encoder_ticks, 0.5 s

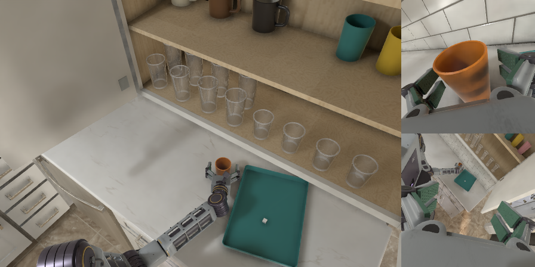R joints 28 104 27 107 -22 85 -40, 324 -289 746, 29 79 -55, 95 -19 23, 112. L joints 8 10 29 80 117 46 73, 524 750 54, 27 93 -26, 96 -28 -1, 112. Torso joints 513. Camera 363 -28 1212, 6 65 -76, 99 -14 -5
2370,3229,2357,3263,1803,3020,1589,112,2137,2163,2378,2955,3385,2574,2874,112,513

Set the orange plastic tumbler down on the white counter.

2371,3227,2357,3264,1803,3020,1589,112,2107,2119,2372,3038,3386,2601,2841,112,513
